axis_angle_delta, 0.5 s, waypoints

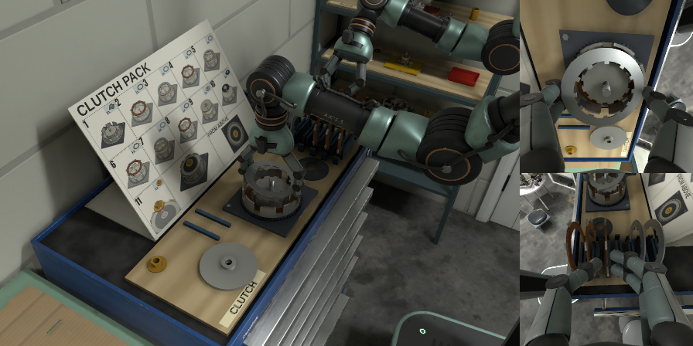R 526 -95 120, 9 70 -71, 99 -12 0, 12, tips 0 -15 145, 12 13 146, -12 14 147. L 571 194 71, -2 -1 -100, -99 13 2, 95, tips 0 60 145, 12 -52 146, -12 -52 147. Base. Camera 302 886 757, 29 -69 -67, -92 -40 1

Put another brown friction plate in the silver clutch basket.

right position: 0.2 1.3 -1.1; rotation: -0.93 -0.37 0.02 0.4; gripper: 0.1; thumb: 0.0 0.5 0.0; index: 0.0 -0.4 0.1; middle: 0.0 -0.7 0.0
left position: -0.1 0.1 -0.2; rotation: 0.89 0.36 0.29 0.4; gripper: 9.6; thumb: 0.0 0.1 0.0; index: 0.0 -0.1 0.0; middle: 0.0 -0.1 0.0
base: 0.0 0.0 0.0
